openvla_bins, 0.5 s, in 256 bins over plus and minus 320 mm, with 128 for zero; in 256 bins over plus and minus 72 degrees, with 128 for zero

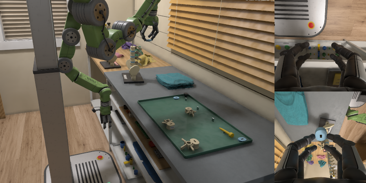R 66 -339 1439, -12 74 66, -93 15 -33, 29, tips 18 -20 147, 18 25 147, -18 18 146, -18 -17 146. L -221 229 1619, -2 92 39, -35 -37 86, 59, tips 18 38 146, 18 -38 147, -18 -38 146, -18 38 147. Base. Camera 1320, 2 -92 -39

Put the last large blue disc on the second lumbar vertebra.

106 91 154 135 140 136 28 128 128 128 128 128 128 128 128 128 128 128 128 128 128 128 128 128 128 120 128 128 128 128 128 128 128 128 128 128 128 128 128 128 128
